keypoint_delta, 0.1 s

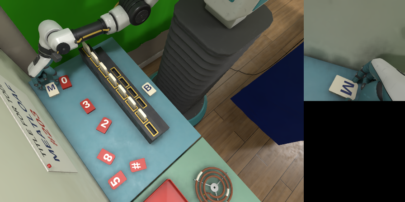R -348 719 348, 14 96 -25, -87 0 -49, 21, tips 15 21 124, 15 72 125, 7 43 69, -10 40 61, -21 40 56. Base. Camera 738, 10 92 38, 99 -11 0

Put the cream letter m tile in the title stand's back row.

R510474500480501496508499506t501512498i501489498m500500497r500500497l500500498
